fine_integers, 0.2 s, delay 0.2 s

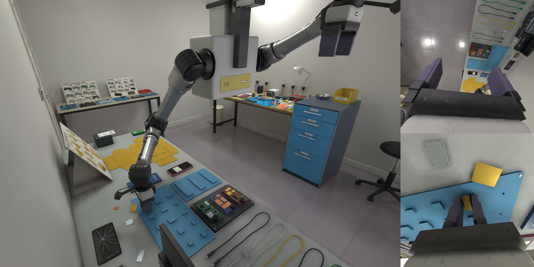R 84 -525 824, -1 -1 -100, -100 2 1, 21. L 508 -52 1435, 0 0 -100, 0 -100 0, 94. Base. Camera 752 -704 1449, -74 54 -40, 59 80 -2
8407,-52509,82394,21896,-22370,-31,2093,50790,-5198,143514,-31414,-5,13,9400,0,0,0

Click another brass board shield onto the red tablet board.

8417,-52508,82287,21907,-22372,0,622,50792,-5187,143493,-31413,-11,16,9400,-1,1,0
